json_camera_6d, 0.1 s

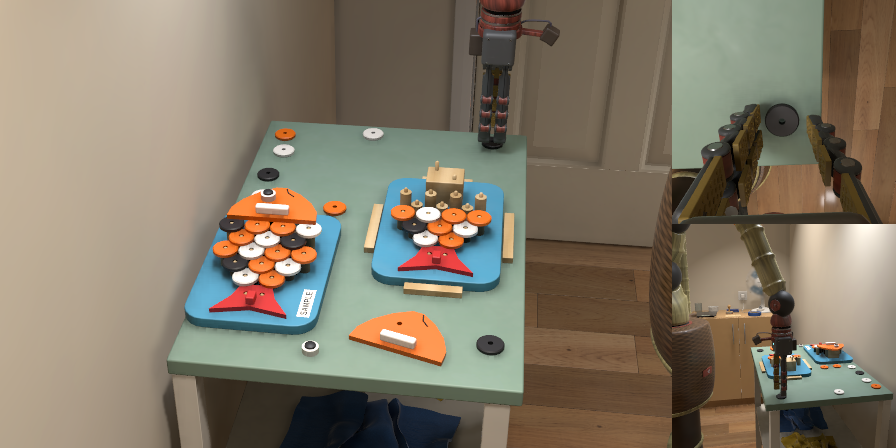R 263 -169 1807, 1 84 55, 15 -54 83, 43. Base. Camera 1669, -2 -84 -55
{"arm": {"position": [0.263, -0.169, 1.807], "rotation": [-0.989, -0.072, 0.130, 0.148, -0.544, 0.826], "gripper": 0.043}, "base": [0.000, 0.000, 0.000]}

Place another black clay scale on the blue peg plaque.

{"arm": {"position": [0.265, -0.158, 1.811], "rotation": [-0.989, -0.071, 0.130, 0.148, -0.544, 0.826], "gripper": 0.043}, "base": [0.000, 0.000, 0.000]}
